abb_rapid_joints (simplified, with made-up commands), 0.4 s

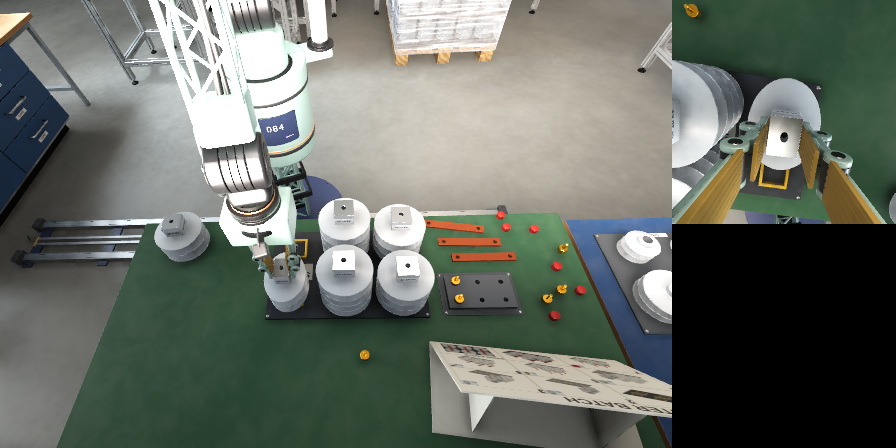R joints 10 41 119 0 20 9, 681 -117 162, 0 0 -100, -33 -95 0, 37. Torso joints 202. Base. Camera 1078 -78 852, -56 14 -82, 32 94 -6
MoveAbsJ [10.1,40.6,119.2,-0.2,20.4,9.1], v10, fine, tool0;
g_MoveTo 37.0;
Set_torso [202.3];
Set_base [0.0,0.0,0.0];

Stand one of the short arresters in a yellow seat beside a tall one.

MoveAbsJ [10.2,40.9,119.2,0.0,20.0,9.2], v20, fine, tool0;
g_MoveTo 31.1;
Set_base [0.1,0.1,0.0];
